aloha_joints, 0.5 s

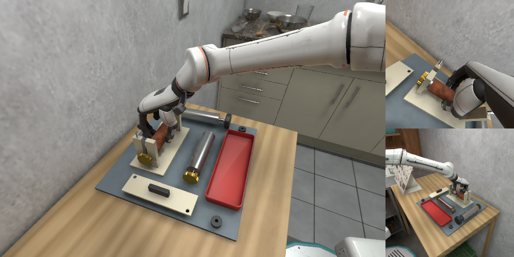R joints 32 31 83 10 38 -41, 707 -338 69, -1 0 -100, 97 -25 0, 37, tips 21 39 176, 33 97 178, 9 97 178, -14 59 80, -31 59 73. Torso joints 436. Base. Camera 551 127 532, 7 -74 -67, -99 -10 0
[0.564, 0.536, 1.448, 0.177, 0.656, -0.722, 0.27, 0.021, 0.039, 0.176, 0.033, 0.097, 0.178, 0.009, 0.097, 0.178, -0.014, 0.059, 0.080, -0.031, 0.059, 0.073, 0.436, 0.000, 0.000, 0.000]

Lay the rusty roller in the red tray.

[0.566, 0.464, 1.252, -0.001, 0.954, -0.687, 0.16, 0.026, 0.080, 0.161, 0.030, 0.073, 0.171, 0.008, 0.076, 0.170, -0.014, 0.060, 0.079, -0.031, 0.060, 0.072, 0.437, 0.000, 0.000, 0.000]
